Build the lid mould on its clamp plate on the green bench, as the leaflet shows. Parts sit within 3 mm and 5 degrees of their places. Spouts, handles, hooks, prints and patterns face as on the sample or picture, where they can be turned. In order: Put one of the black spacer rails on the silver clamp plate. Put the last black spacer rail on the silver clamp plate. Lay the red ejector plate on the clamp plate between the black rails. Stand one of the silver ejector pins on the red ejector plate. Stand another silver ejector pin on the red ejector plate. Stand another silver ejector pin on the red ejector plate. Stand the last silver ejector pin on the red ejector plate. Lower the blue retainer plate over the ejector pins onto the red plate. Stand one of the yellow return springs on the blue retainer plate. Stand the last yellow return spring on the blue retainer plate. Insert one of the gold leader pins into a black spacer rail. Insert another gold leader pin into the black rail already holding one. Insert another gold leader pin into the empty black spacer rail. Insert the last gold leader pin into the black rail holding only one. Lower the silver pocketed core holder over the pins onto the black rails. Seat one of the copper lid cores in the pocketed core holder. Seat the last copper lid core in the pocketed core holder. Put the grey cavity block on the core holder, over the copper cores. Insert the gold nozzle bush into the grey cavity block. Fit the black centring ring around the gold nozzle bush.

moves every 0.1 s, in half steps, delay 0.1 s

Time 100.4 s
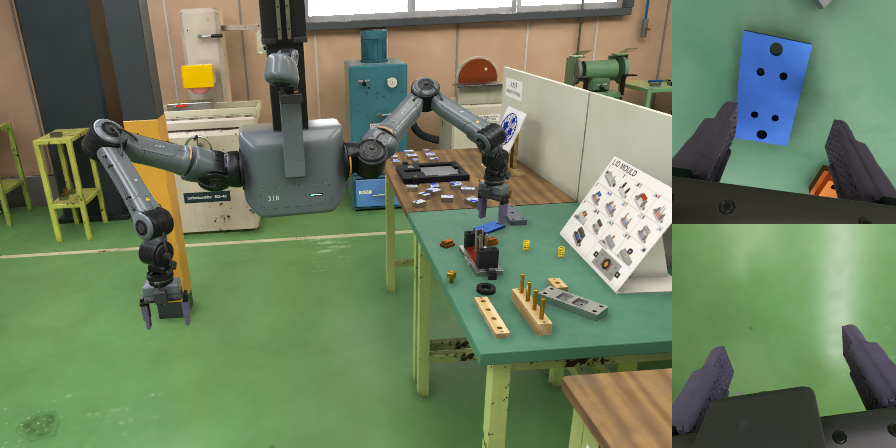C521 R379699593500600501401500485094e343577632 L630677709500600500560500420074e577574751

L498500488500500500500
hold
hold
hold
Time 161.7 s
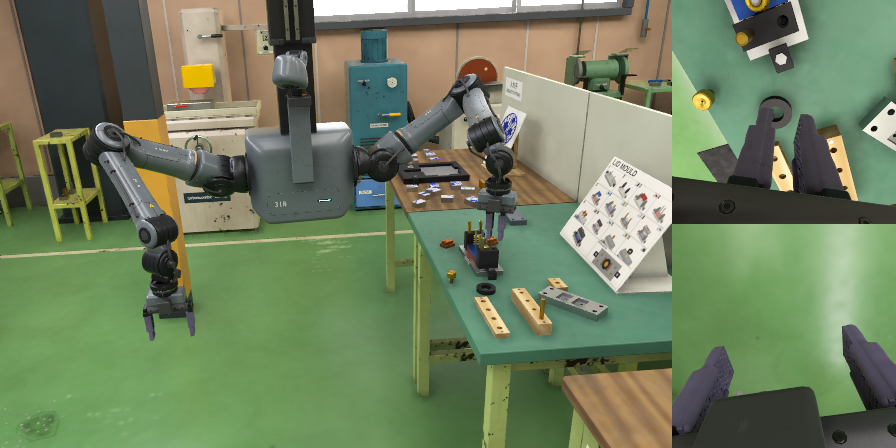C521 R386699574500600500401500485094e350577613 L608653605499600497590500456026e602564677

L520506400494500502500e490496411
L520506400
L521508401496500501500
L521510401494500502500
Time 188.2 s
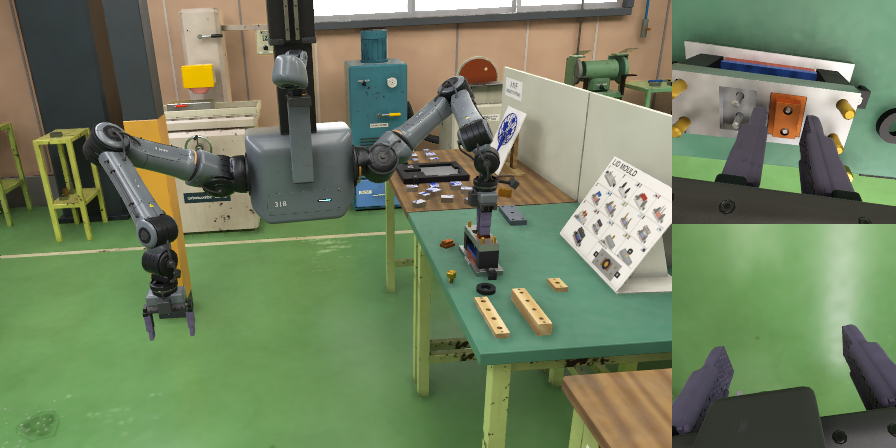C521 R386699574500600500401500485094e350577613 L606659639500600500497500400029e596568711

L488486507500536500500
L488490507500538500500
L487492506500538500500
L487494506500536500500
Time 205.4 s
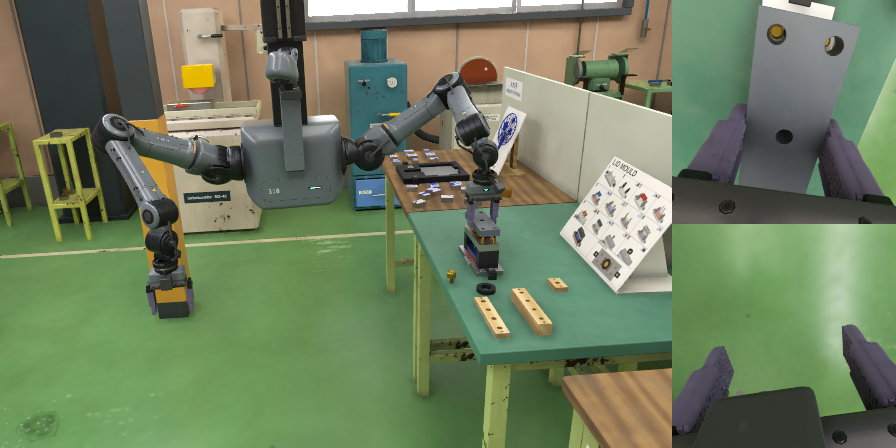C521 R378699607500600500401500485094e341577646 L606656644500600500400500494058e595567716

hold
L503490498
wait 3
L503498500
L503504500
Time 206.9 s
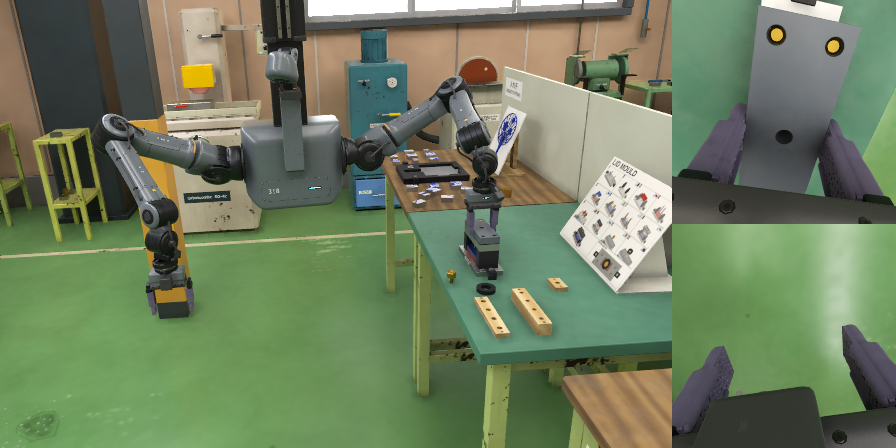C521 R378699607500600500401500485094e341577646 L606663644500600501400500493058e597570714

hold
L502500499497500500510
hold
hold
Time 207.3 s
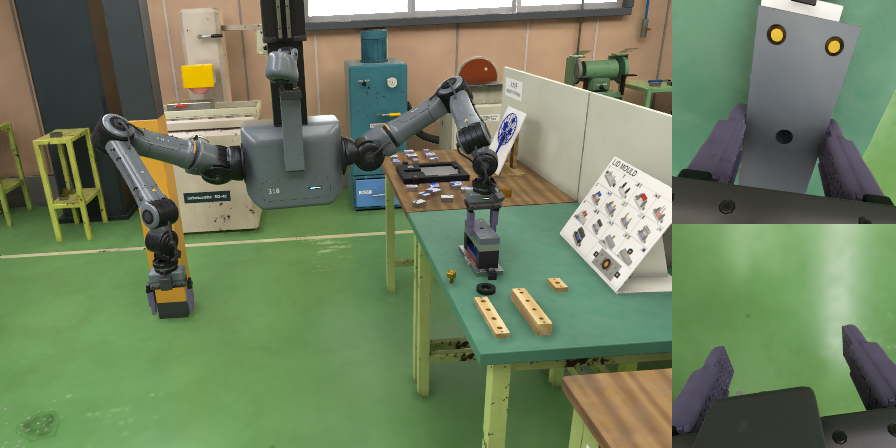C521 R378699607500600500401500485094e341577646 L606663644500600500400500493058e597570715

L502502499500500500500
L498500501
L498486501
L500472500
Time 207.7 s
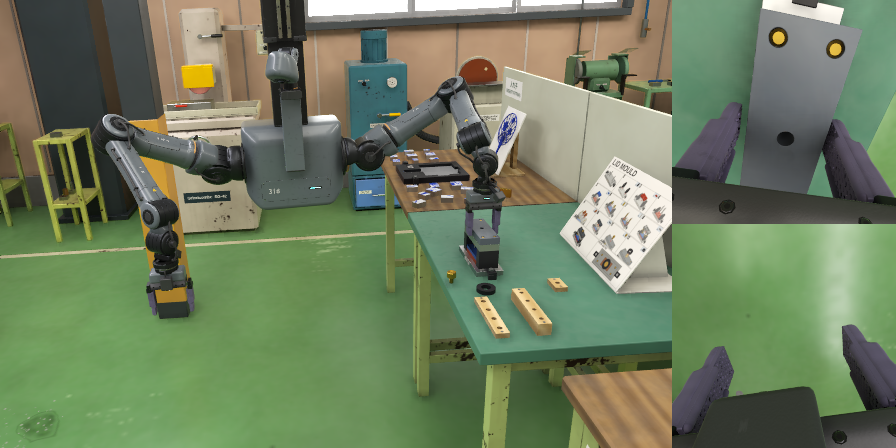C521 R378699607500600500401500485094e341577646 L607662644500600500400500493068e597569715

L496464495
L490460487
L480466478
L470474465500500500476
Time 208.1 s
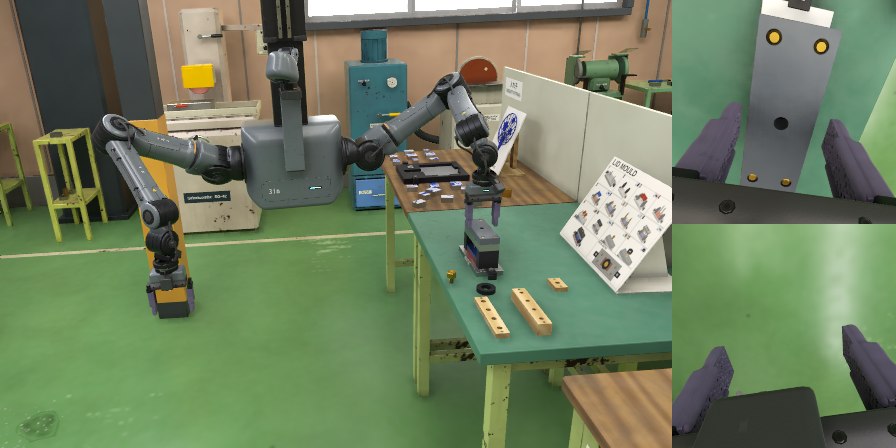C521 R378699607500600500401500485094e341577646 L605654642500600500400500493068e594565713

L460484453
L451494442
L444506432
L438518429
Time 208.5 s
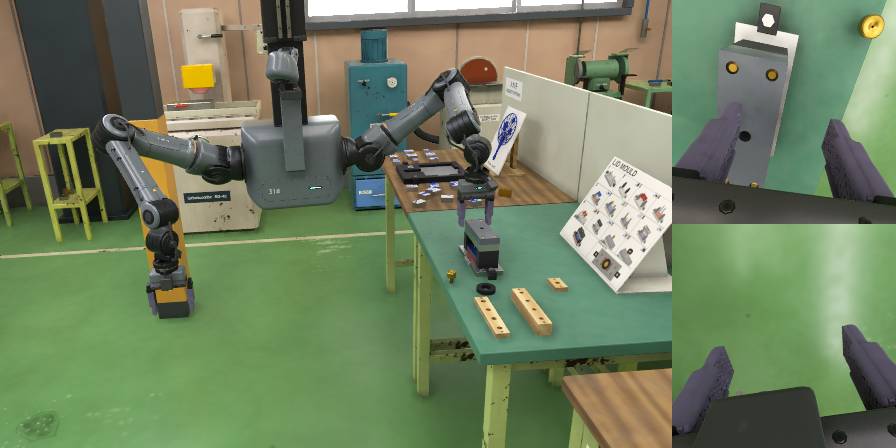C521 R378699607500600500401500485094e341577646 L596652631500600500400500493059e591562702

L440534431
L447548437
L457560450
L466562461
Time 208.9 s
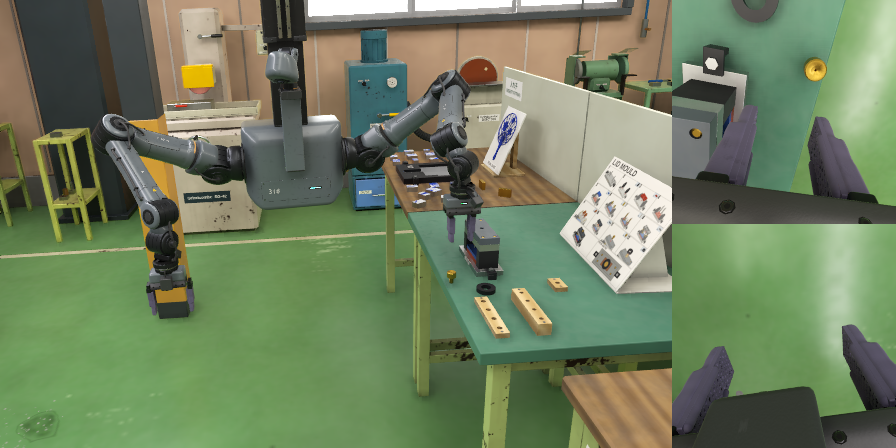C521 R378699607500600500401500485094e341577646 L582662615500600501400500493044e588564685

L479556473
L488542484
L495522494
L500506497
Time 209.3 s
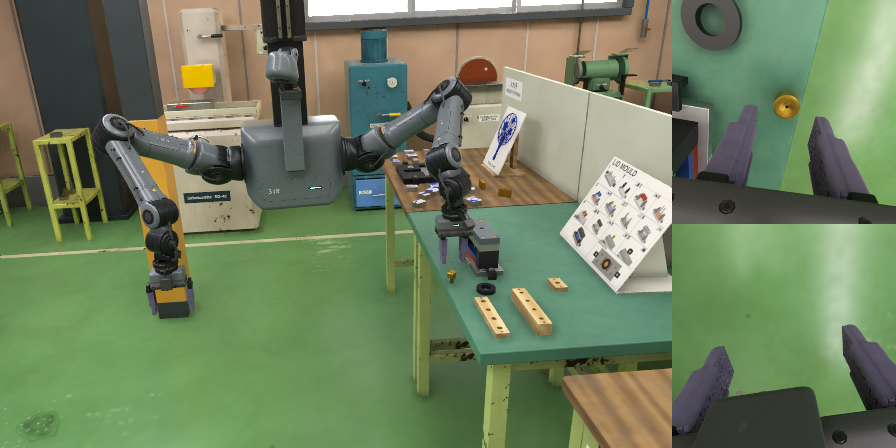C521 R378699607500600500401500485094e341577646 L579671611500600500400500493044e588567678

hold
L500500500
hold
hold
L498500501
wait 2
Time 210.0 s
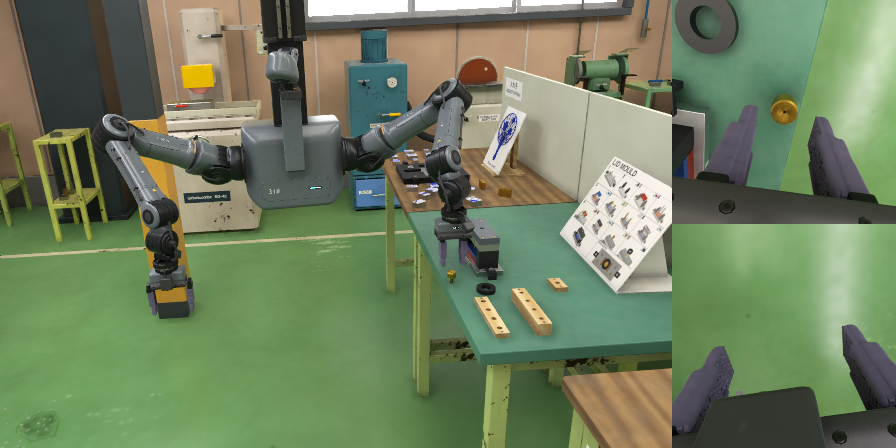C521 R378699607500600500401500485094e341577646 L578672611500600500400500493044e588567678

hold
L500514500
L498528501
L500536503
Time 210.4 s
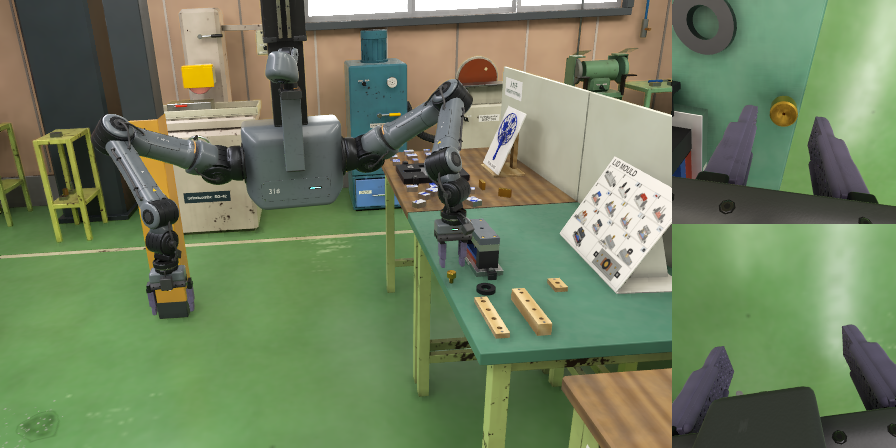C521 R378699607500600500401500485094e341577646 L578676612500600500400500493044e588568677

L501538502500502500500
L500530500
L500516500
L500506500
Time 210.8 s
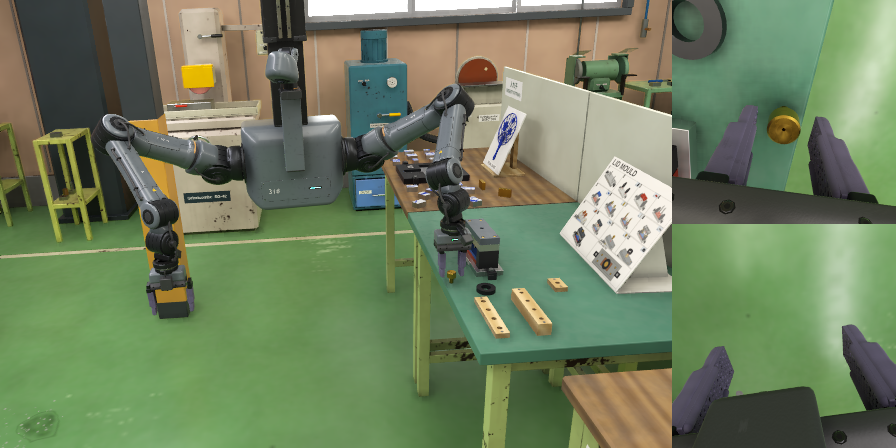C521 R378699607500600500401500485094e341577646 L578681612500600500400500494044e589571675

hold
hold
L500500500500500500460
L500500500500500500460
L500500500500500500460
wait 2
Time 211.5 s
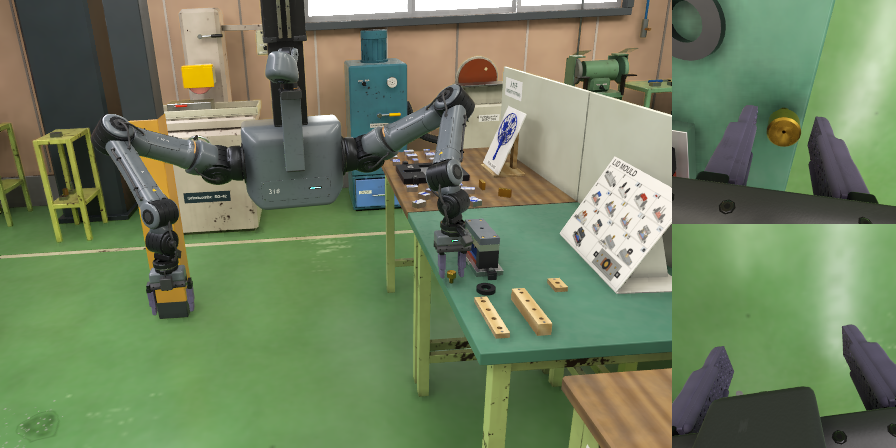C521 R378699607500600500401500485094e341577646 L578681612500600500400500494043e589571675

L500500500500500500464
hold
hold
L500496500
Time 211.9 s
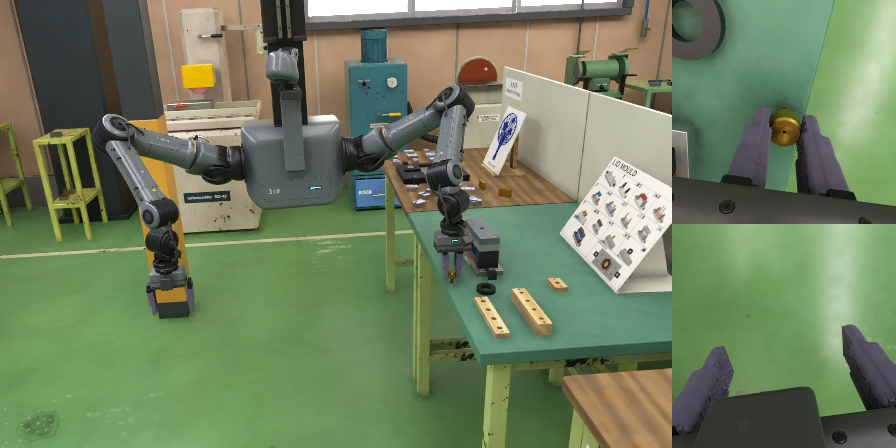C521 R378699607500600500401500485094e341577646 L578681612500600500400500494025e589571675

L500482500
L501464502
L509444508
L520430522
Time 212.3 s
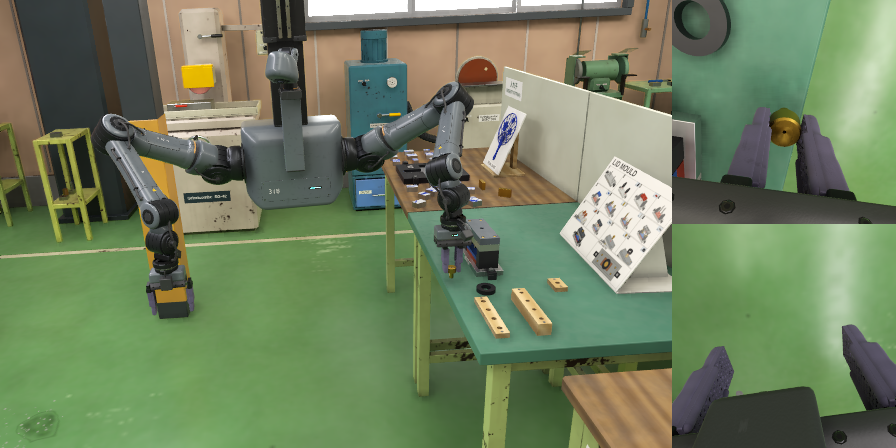C521 R378699607500600500401500485094e341577646 L579674613500600500400500494025e589568679

L534422539
L546422555
L554426562
L555434563
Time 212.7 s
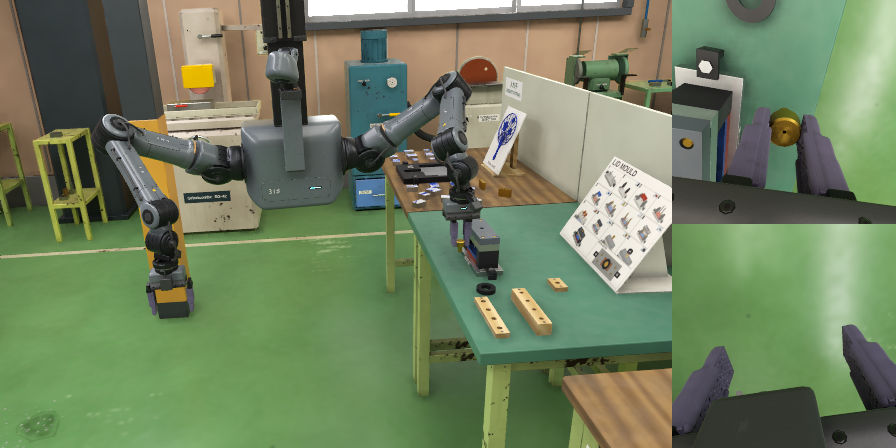C521 R378699607500600500401500485094e341577647 L590655625500600499400500494025e590562695

L553448563
L553466563
L554488562
L552504559e499498550
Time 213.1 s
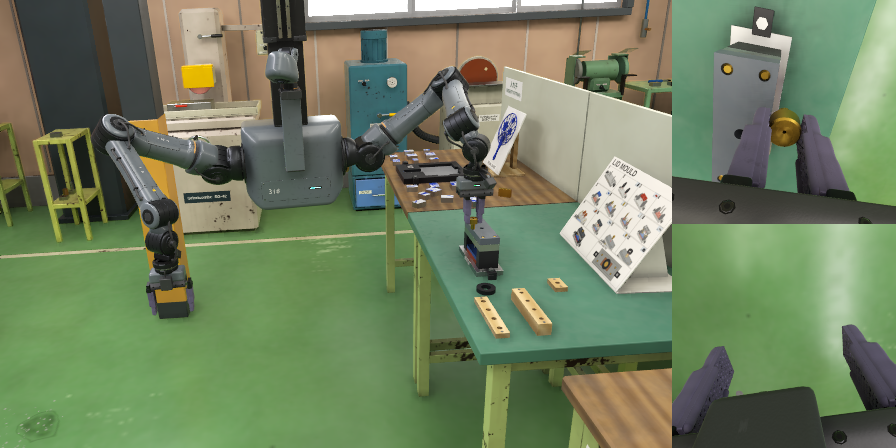C521 R378699607500600500401500485094e341577647 L600649637500600500400500494025e592562710

L539510546e495494535
L526512530e499500521
L513508513e502502509
hold
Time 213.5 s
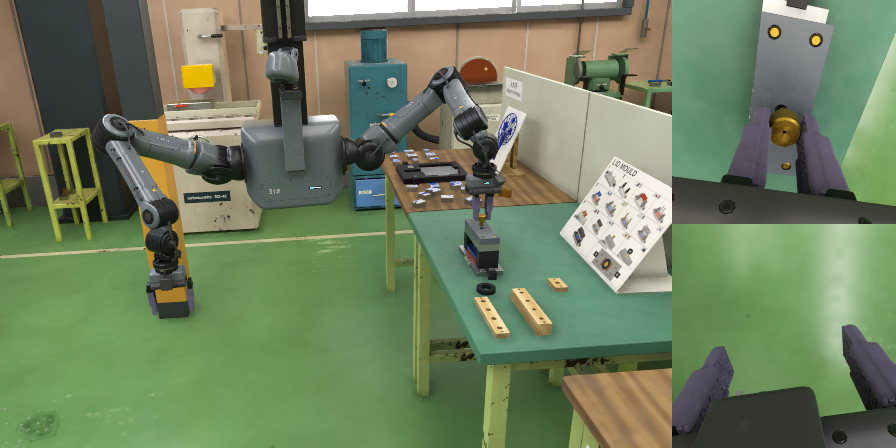C521 R378699607500600500401500485094e341577646 L606651644500600500400500494025e591562716

L500500500
hold
hold
L500504500
